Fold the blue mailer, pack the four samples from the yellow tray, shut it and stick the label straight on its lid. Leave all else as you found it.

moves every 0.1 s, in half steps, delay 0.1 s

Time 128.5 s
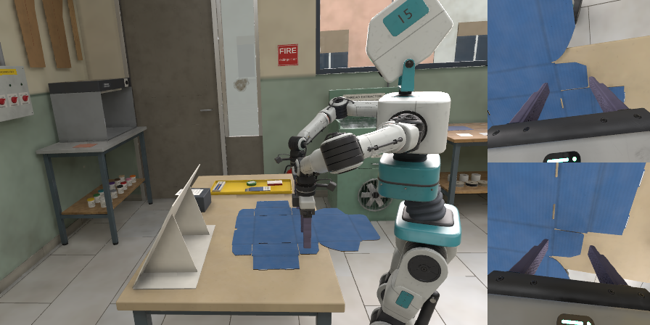C516 R552653603500600493506507600090e606555651 L547652523501600507494507400090e557556450

R499528492500498500500 L503526492
R498516498 L500514498
L500504500
R500502500
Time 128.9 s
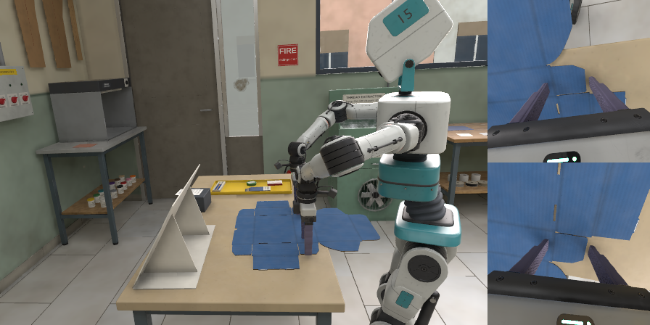C516 R552657601500600493505507600090e605559648 L547656522501600507495507400090e557557450

hold
hold
R500502500 L500504502
R500506500 L500506500
L500504500
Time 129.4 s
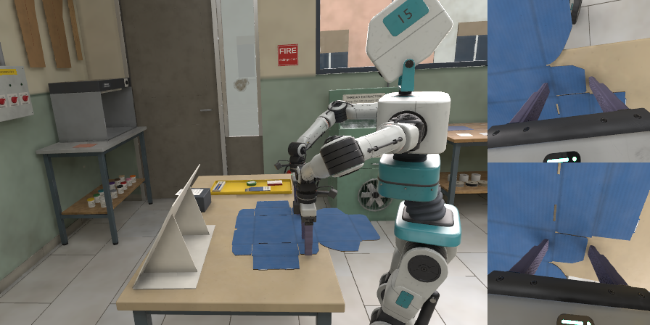C516 R552658601500600493505507600090e605559648 L547657522501600507495507400090e557557450

hold
hold
R500502500 L500504500
L500506502
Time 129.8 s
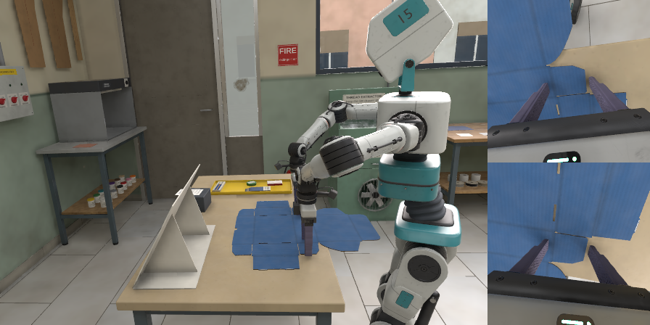C516 R552658601500600494505506600090e605559648 L548657522501600507495507400090e556558450

R499502488 L501506512
R499500478 L501500522
R498492480496500500500 L502492520502500500500
R499480488494500501500 L501482512506500501500
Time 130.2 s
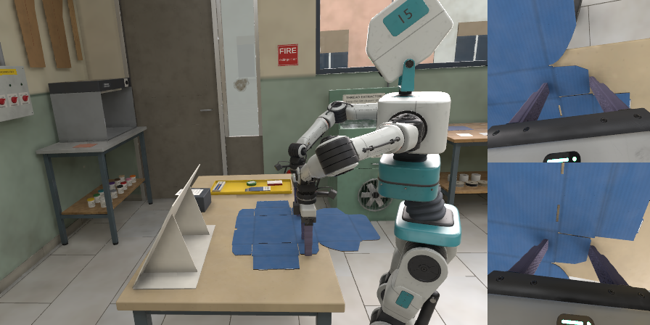C516 R551658600500600495505505600092e604559647 L548658524501600506495506400092e554558453

R502472486492500501500 L500472514508500499500
R502470482492500501500 L500468514508500499500
R500470480 L500468518
R499470478 L500470520
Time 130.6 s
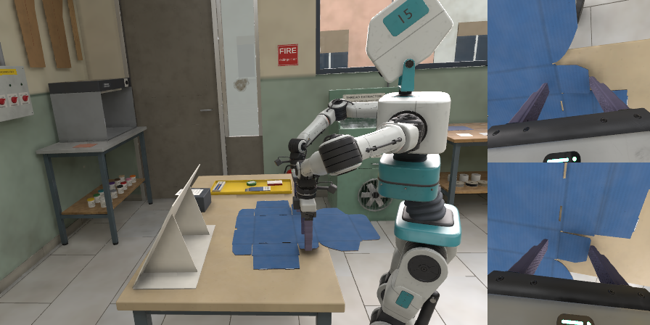C516 R551653599499600492506508600092e605557649 L548653525501600508495508400091e556557451

R498482480494498499500 L500480516
R499496490494498499460 L499496506506502501460
R501516522490500501460 L497514473512500499460
R504528553484500502460 L497528445516500500460
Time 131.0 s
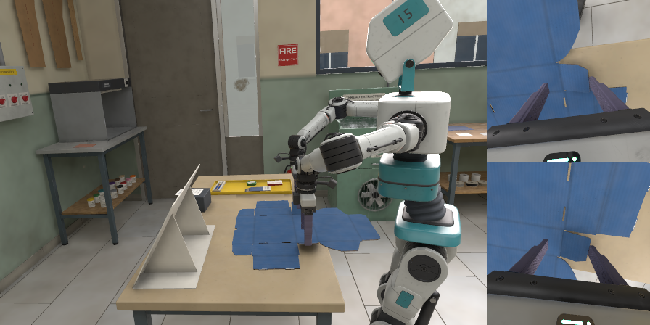C516 R551650598499600491505509599091e605555649 L548650526501600510495510401090e556556450

R504536549486500500460 L500536452514500500470
R502534520490500501500 L500534480510500499500
R499522494494500501500 L500522504
R498504484 L498504516502500500500
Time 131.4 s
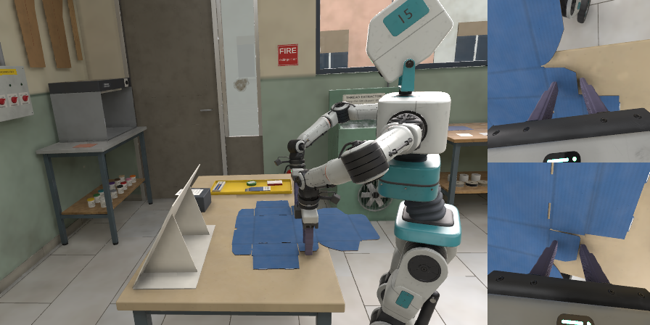C516 R552657606499598482505518598050e611561656 L547657518501598519495519402050e567559440

R498484484496500500500 L500486514504500500500
R499472488492500499500 L501472510508500501500
R500464484488500501500 L500462514512500499500
R500460480484500502500 L500460518514500500500
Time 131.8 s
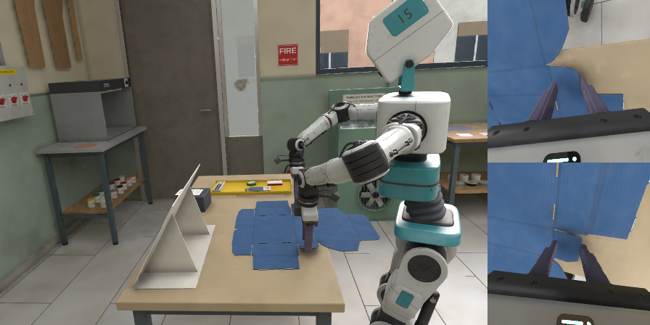C516 R552653604499598478505522597051e611561656 L547653520501598522495522403051e567559440

R499456474484500502500 L501456526516500500500
R498456468484500500500 L502456532516500500500
R499462462 L503460539512500499500
R497468457494500499500 L503468545
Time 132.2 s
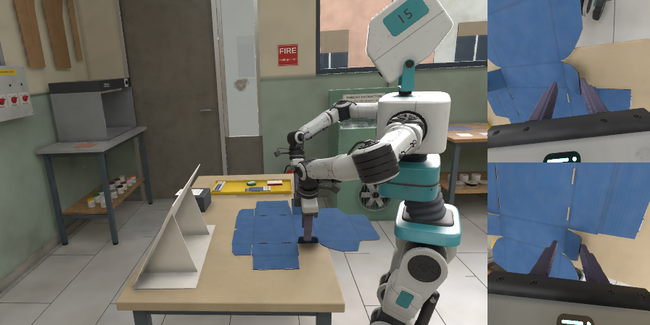C516 R552645599498595469505531595050e613559659 L548645524501595531495531405050e572558436

R498476451 L502476547
R498486451 L502486549502500500500
R498494449e481490475 L502494551
R498502449e479494473 L502502551
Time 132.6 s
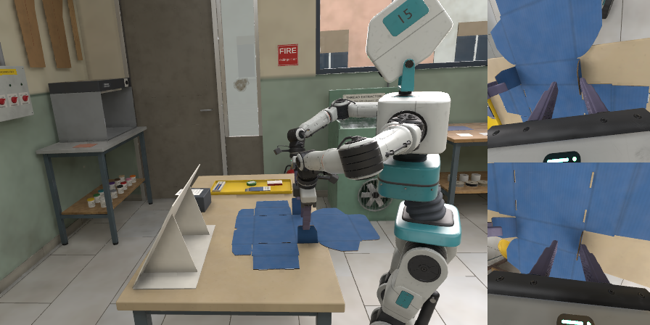C516 R551640588498594466505534594050e610557656 L548640536502594534495534406050e565557441

R498512451 L502512549
R498520453 L502520547
R497528457 L503528543
R497534461 L501534538
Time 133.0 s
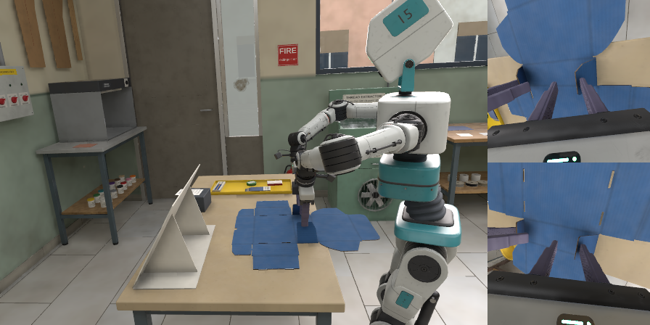C516 R550643577499594466505534594050e605558649 L549643546502594534495534406050e556557451

R498538469 L502538531e473508539
R499542476 L501540524e478506534
R500538482 L500538518e485514524
R499530490 L501532510e490512519
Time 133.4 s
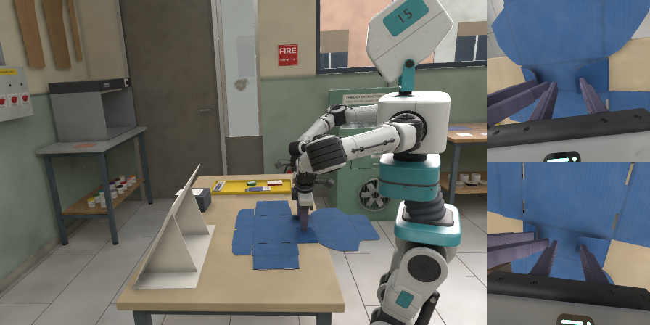C516 R550650571499594466505534594050e602563643 L549650552502594534495534406050e549558460

R499518494 L501516504e495504509
R500504498 L500502502e500500498
R500488504 L500484496
R501470510 L500464486
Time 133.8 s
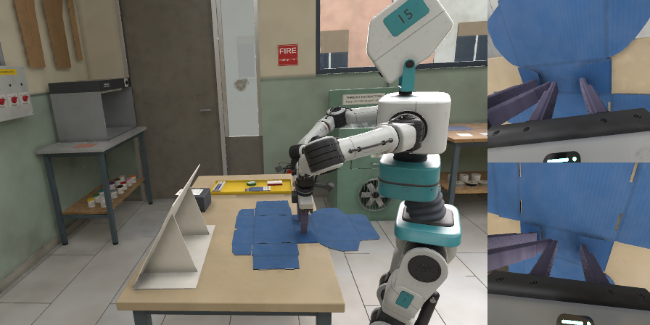C516 R550653570498594467505533594050e602564642 L549653553501594533495533406050e548560462

R501452526 L498448466498500500500
R503446541 L498446449494500499480
R503450555 L498464437486502496500
R503460561 L498486435477502493500
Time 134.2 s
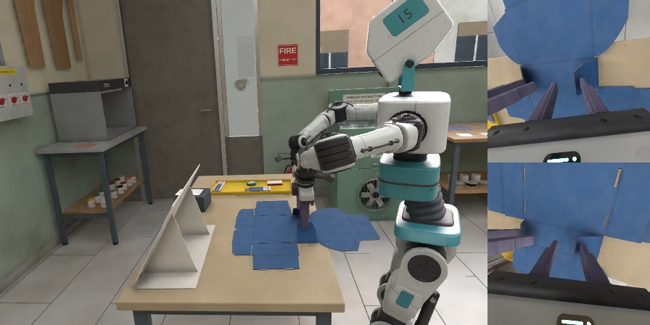C516 R551643577498594466505534594050e604559647 L549643545502595531495531405050e553556454

R502468567 L499514445469502486500
R502470565 L499534458464504478500
R502466547 L500536468467504476500
R501462522 L503528476474502481470
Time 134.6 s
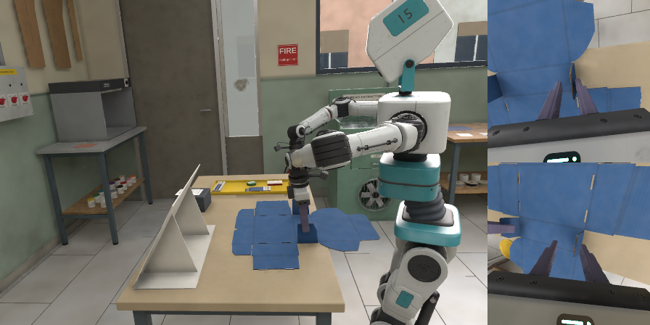C516 R551636591498594466505534594050e610555656 L548647534515599508495509401030e552555456

R501474506 L502514484485502490500
L501504494
hold
hold
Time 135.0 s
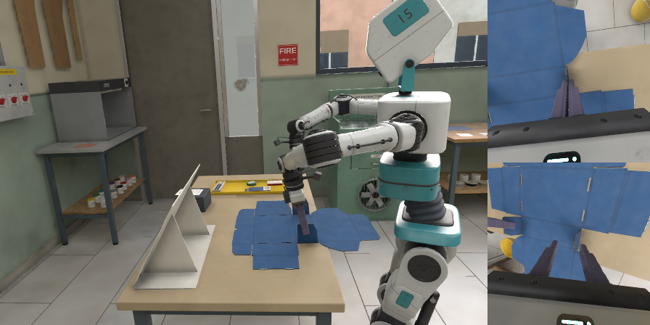C516 R551631592498594466505534594050e612553658 L549649531521598499495500400002e547556463

R500500500
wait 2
R525494507502508500540 L513504510500486500500
R555486515506516499500e518488520 L528504522500472500500e495496507
R580478522510522497500e547450540 L544504536500460500500
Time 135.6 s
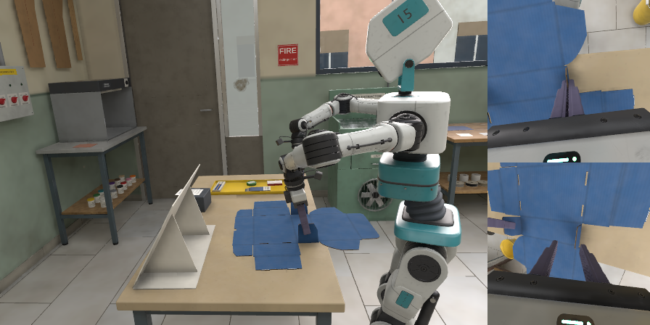C516 R555631593497595468509532594050e614552660 L550649532521598500502500400002e547556463

R596472526513528496500 L553504545500452500500
R602470527513532494500 L562504554500448500500
R604472527513532494500 L565504560500448500500
R606472527513530494500 L565504564502448500500
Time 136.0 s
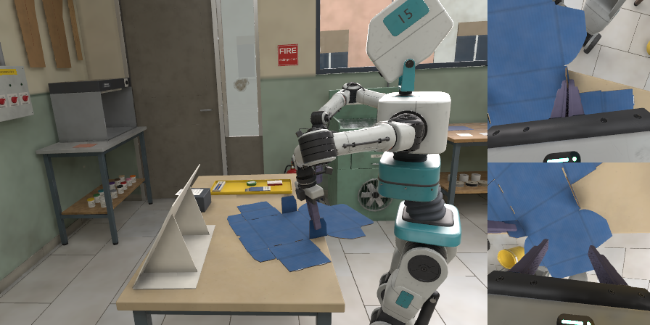C516 R575625599494597477530523593090e625540668 L562649542519598507536499407002e545556467

R606472527513530492500 L562504566502448500500
R606472527513530492500 L554504569502448500500
R601474529513530494500e557462511 L544504570502448498500e479510570
R588478525513526494500e547464508 L532504564502448498500
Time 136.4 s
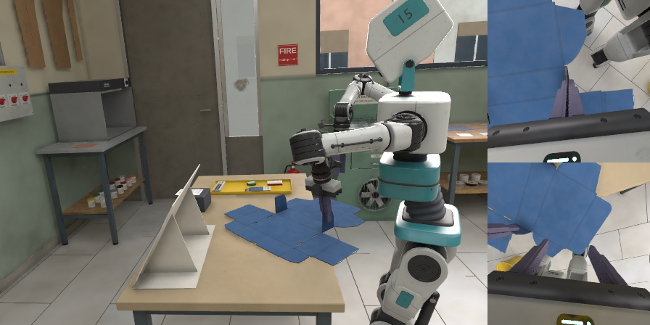C516 R598618604494599488551514585090e638532673 L574649557514598514569500428002e541558478

R568482518509520493500 L525502556502448498500
R537490511505512495500 L515502546502448498500
R512496503 L505502539502448500500
L495502538500448500500
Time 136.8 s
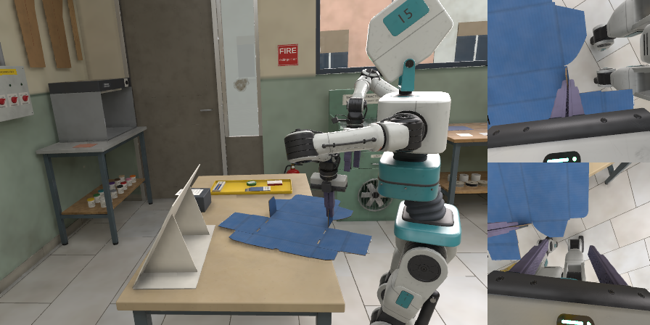C516 R610615607495600494562508578090e647527675 L578649566509598518589500455002e538560491

L485502540500448500500
L478502550502448500500
L471502555500448500500
L465502558500448500500e502506553
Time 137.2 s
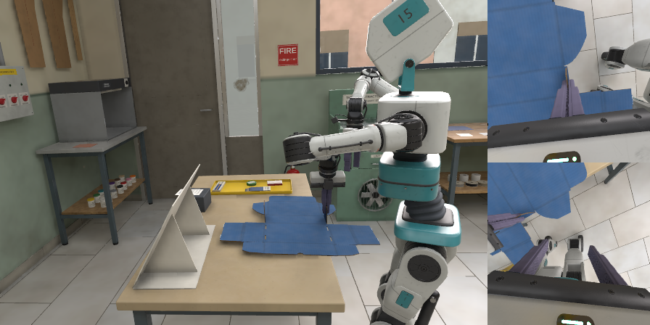C516 R610615607496600494562507578090e647526675 L575649577501598521600499498002e538564498

L456504561500448502500
L448504564500448502500
L444504564500450500500
L442504565500454500500
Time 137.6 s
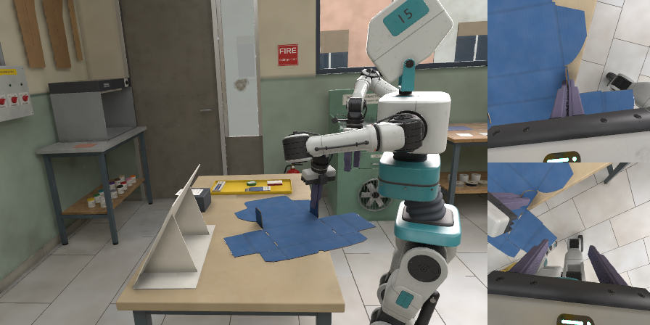C516 R610615608496600494562507578090e647526675 L565649590493598519593500536002e539566509

L439504567500460502500
L437504569500462502500
L435504567500464500500
L434504564500468500500
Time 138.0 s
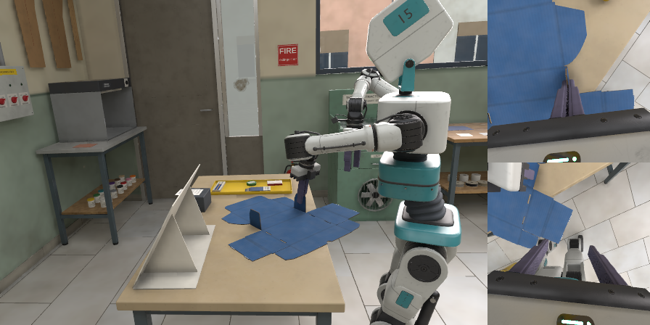C516 R610615607496600494562507578090e647526675 L553649605487598516578500562002e541568521

L434504560500470502500
L445506552500474502500
R496508498 L457506541502480500538
R474542483 L475506523502490500500
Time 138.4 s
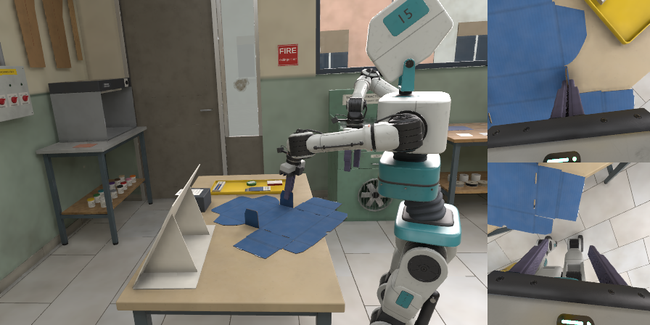C516 R610615607496600494562507578090e647526675 L540649617484598513564500577002e546569533

R452578466 L489502507
R443594459 L496484501
R441596458e401544450 L498460502
R443596457e410552447 L502436502
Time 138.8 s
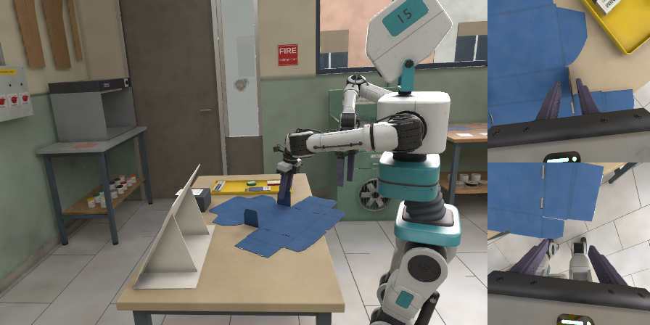C516 R600632601497600494562506578090e631533669 L538647618484598513561500579040e547569536

R445592459 L501430492500500500540
R452580466500500502500 L503456446499500496540
R461562473 L504490398497500494529
R478534483 L503512373497500492500e464494385
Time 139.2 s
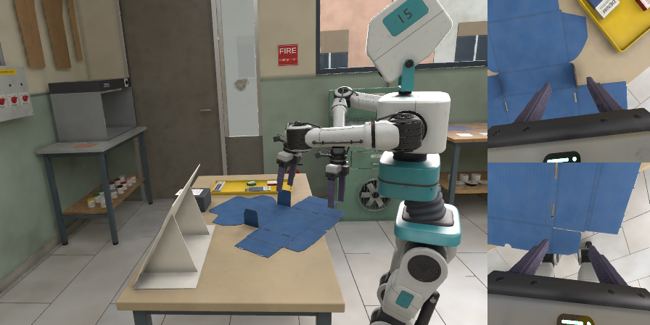C516 R589650593496600495562506579090e614545659 L538636611485598512562499579089e544562531

L504522371495500489500
R498500500 L503526373495500489500
L501532373495500491500
L499534373495500491500
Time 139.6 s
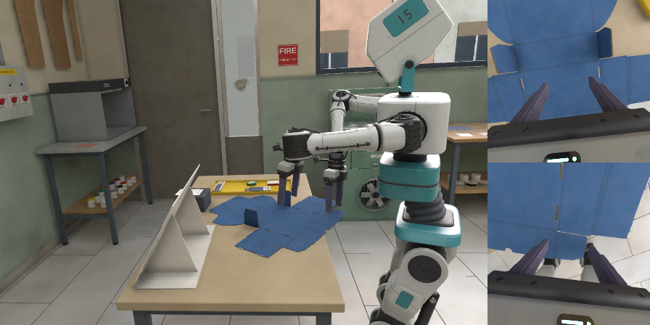C516 R588653591496600494562507579090e611548656 L539640584491599511562497579090e538562505

L499532373495502489500
L501532375495502489500
L499530375495500491500
L499530375495500491500e539496396
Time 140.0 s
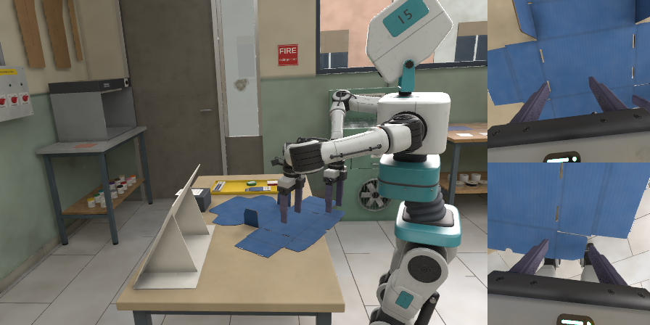C516 R588653591496600494562507578090e611548657 L539647556498600508562495578090e541565480

L499528379497500492500e546492401
L500524397497500492500
L502518422497500494500
L499510458
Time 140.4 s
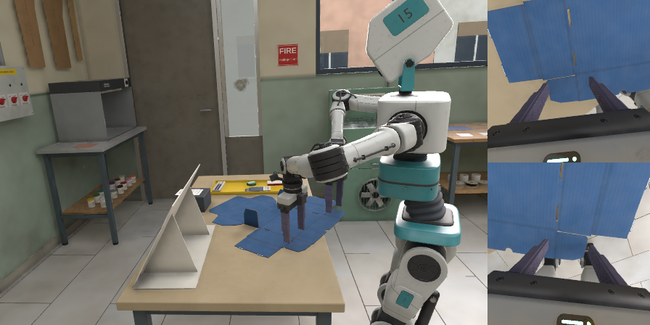C516 R588653591496600494562507578090e611548656 L539652532504600506562493578090e550564459

L500504486
hold
hold
R502516502493500505500 L504516500
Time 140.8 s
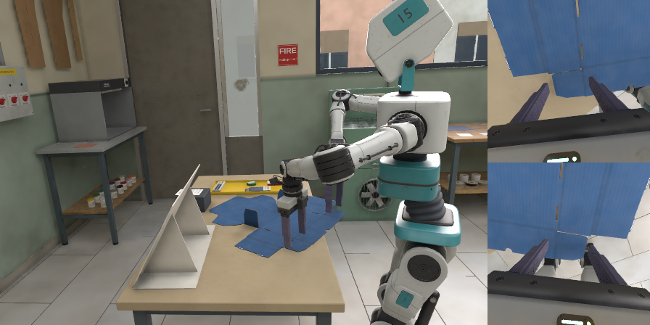C516 R588653591496600494562507578090e611548656 L539653529504600506562493578090e553564455

R504530502489500509500 L506530501
R506526503 L504528500
R500514498498500502500 L502514502
R491506489 L507506509
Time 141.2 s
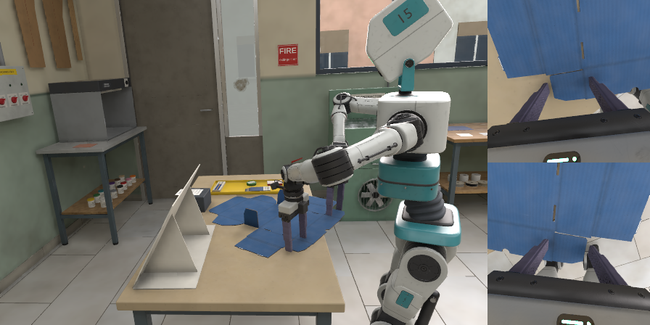C516 R588658592492599489561513578090e614552660 L539658529504600505561493579090e553565456

R488502482 L514500518
R490492487498500502500 L514492518502500498500
R493480491496500503500 L507482511504500497500
R491472491493498505500e507482505 L507472511507500495500
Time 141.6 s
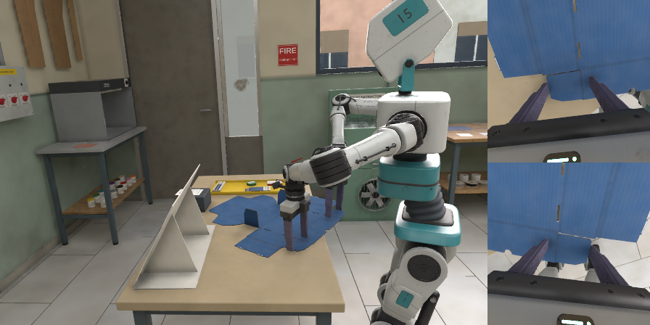C516 R587658590492599489561513578092e612553658 L541657530504600505561494579092e552566457

R491470489493498505500 L511470511
R490468487 L512470514
R488468484 L512472516504500497500
R490480487 L510482513
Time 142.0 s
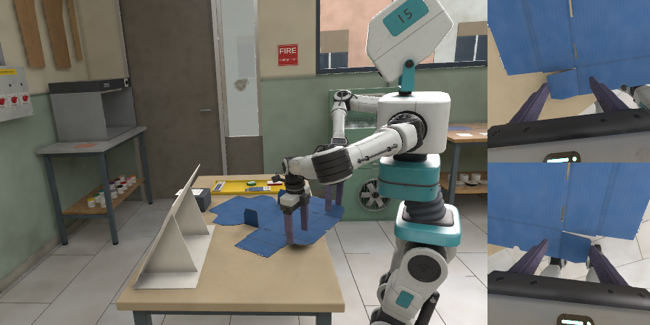C516 R586651589491599488561515578092e614549659 L541651531505600506561492579091e552564456

R495496495496500503460 L505496505504502497460
R514516520493500507460 L484514480509502493460
R533530544489500511460 L467530456513500492460
R532536538489500509460e554524553 L471536460511498491500
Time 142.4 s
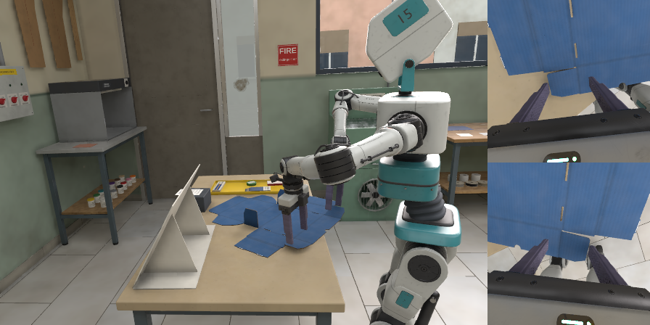C516 R588652591488598485560519577087e616548662 L539652529508599510561487578090e554564454

R514534514491500507500 L488534484509500493500
R497522496 L500522504
R490506487498500500500 L510504513
R489486489498500502500 L510486513502500498500
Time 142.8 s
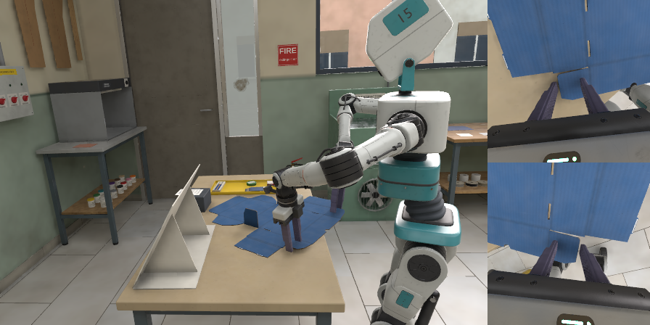C516 R591658594484597480559526576050e623554669 L537657525512598515560481577051e557565451

R495472493496500503500 L507474509507500495500
R491462491 L509462511511500493500
R490458487e497468494 L510458515511500491500
R486454482496500503500 L516456520511500489500e505484491
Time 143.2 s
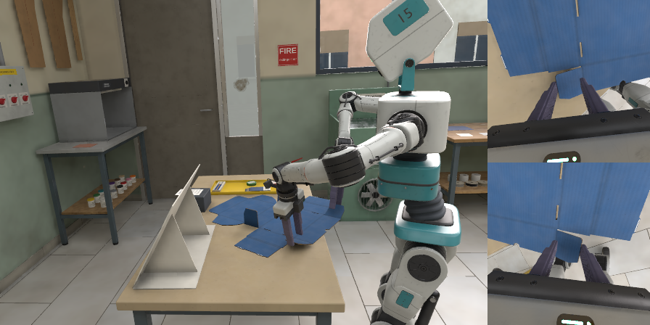C516 R589652592483596478559528576051e624551669 L539651528515597520559475577051e558564449

R481454475493500507500 L519456525511500491500e505488493
R477458471493500507500 L523460529509500495500e500492500
R476466467494500503500 L526470531505500495500
R470476464 L528478538
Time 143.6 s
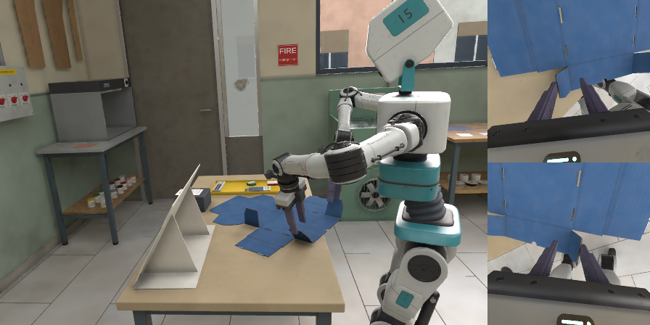C516 R585643587479594474558533574050e623546668 L543642533520594526558467575051e558562448

R470484462 L529486540
R471494460 L531494540502500500500
R469502458 L531502540
R469510460e463508459 L530512538
